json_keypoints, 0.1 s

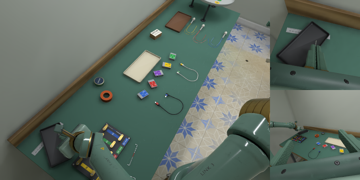R 386 -106 384, 22 97 -7, 98 -21 6, 110. L 307 738 69, 54 48 -69, 66 -75 -1, 1. Camera -29 621 778, 56 -24 -80, -28 -96 9
{"right": {"points": [360.5, -222.9, 392.3, 323.0, -92.2, 380.1, 449.8, -119.9, 387.6]}, "left": {"points": [242.0, 679.8, 151.9, 313.5, 730.2, 69.1, 299.8, 745.8, 69.4]}}

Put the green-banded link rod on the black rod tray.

{"right": {"points": [360.6, -223.2, 392.1, 323.1, -92.5, 380.1, 449.9, -120.1, 387.5]}, "left": {"points": [245.0, 708.1, 142.4, 316.0, 759.1, 59.6, 302.8, 774.1, 59.9]}}
